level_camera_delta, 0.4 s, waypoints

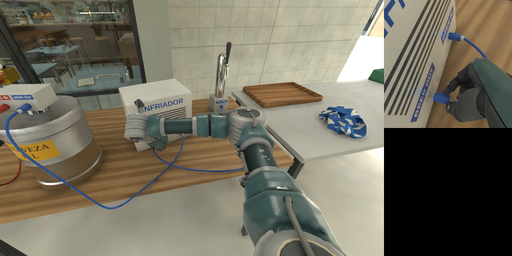R -172 462 538, -48 78 41, 86 31 41, 0, tips 2 42 122, 15 63 127, 7 44 69, -10 41 61, -21 40 55. Base. Head -44 36. Camera 523, 0 58 81, 100 0 0

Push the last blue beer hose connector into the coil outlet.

R498501501501499501515t515483502i499504498m499499505r500500504l500500503 B500500501
